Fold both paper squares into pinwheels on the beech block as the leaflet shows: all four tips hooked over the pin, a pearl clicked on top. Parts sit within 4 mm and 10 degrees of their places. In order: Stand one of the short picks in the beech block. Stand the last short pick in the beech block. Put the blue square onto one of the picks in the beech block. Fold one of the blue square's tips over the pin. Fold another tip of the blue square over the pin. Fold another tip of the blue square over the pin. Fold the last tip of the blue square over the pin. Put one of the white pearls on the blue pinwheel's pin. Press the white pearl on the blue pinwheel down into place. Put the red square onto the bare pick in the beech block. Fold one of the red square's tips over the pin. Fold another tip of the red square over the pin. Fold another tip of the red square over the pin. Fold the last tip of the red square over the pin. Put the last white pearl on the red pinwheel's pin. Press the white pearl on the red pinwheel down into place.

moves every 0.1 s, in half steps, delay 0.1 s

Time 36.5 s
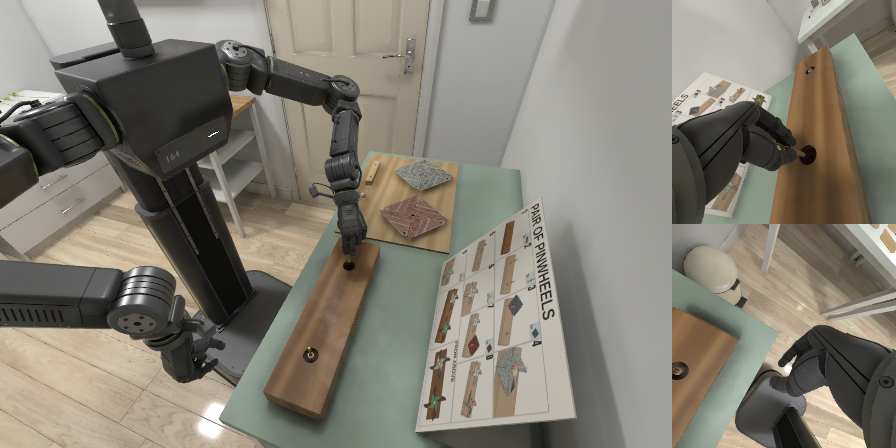C542 R438634313531580552458560432008t512525605i513554605m505537562r492534556l482533550e364554303 L498646384502599485484516597004t512471604i520457605m505452607r492464547l482465543e496588486

L496522509476500491500
L494528511474500493500t501485495
L496526509481500496500
L497522503
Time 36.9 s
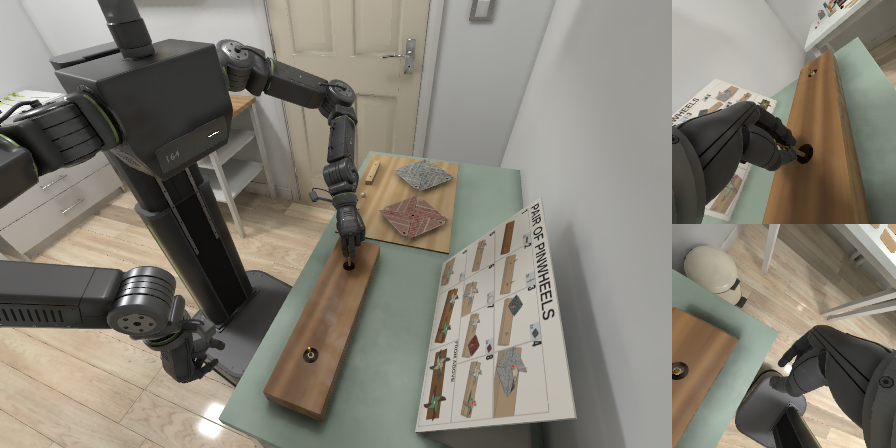C542 R438634313531580552458560432008t512525605i513554605m505537562r492534556l482533550e364554303 L497650385506596472485529595004t512471604i520457605m505452607r492464547l482465543e492594491

L497516497
L498510498
hold
L497500507
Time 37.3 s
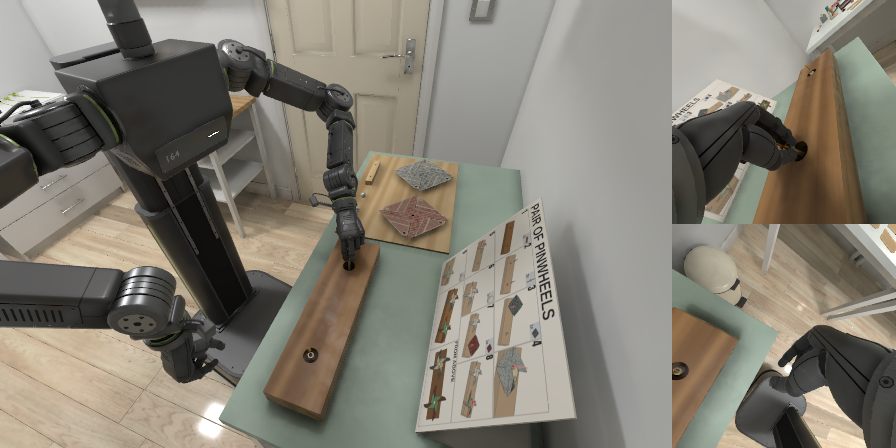C542 R438634313531580552458560432008t512525605i513554605m505537562r492534556l482533550e364554303 L497653384506595470485531594004t512471604i520457605m505452607r492464547l482465543e491596491

L497500507
L498500509
hold
L498500500506500501500
